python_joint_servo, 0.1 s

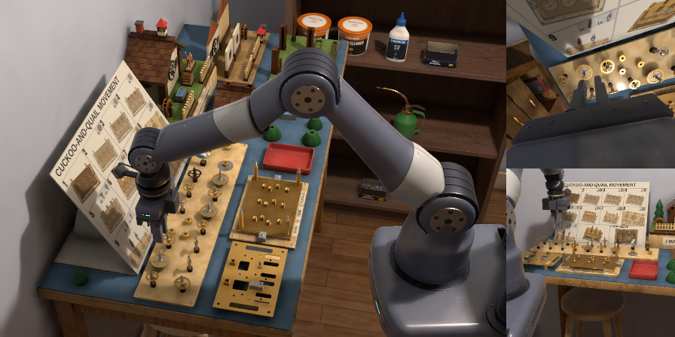R joints 7 52 63 0 65 7, 616 -72 98, -1 0 -100, -24 -97 1, 17. Torso joints 532. Camera 461 956 1160, -3 -76 -65, -100 3 0
arm.servo_j([0.129, 0.916, 1.098, -0.005, 1.136, 0.114])
arm.gripper.move(0.017)
torso.move(0.532)

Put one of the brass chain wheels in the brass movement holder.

arm.servo_j([0.105, 0.954, 1.096, -0.001, 1.098, 0.137])
